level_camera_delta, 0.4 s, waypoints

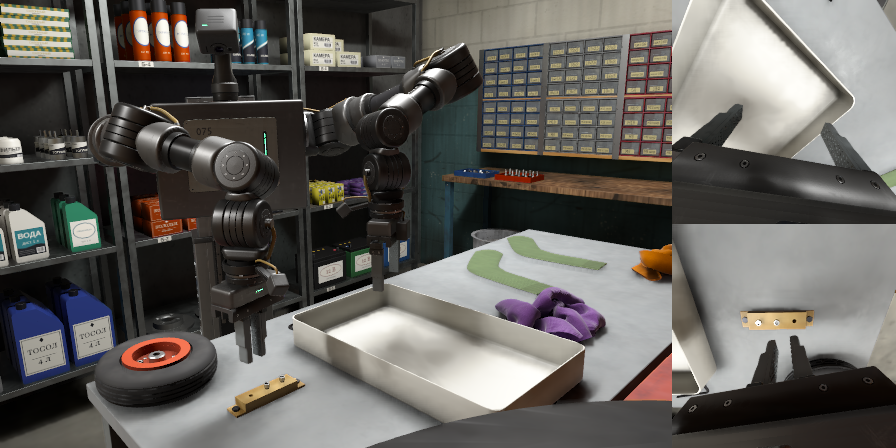R -143 380 766, 0 100 1, -59 1 -81, 19. L 92 340 1003, 0 100 0, 35 0 94, 110. Base. Camera 460, -1 23 97, 100 3 0

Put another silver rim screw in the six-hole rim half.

R522527495499516500500 L500500500 B500500500
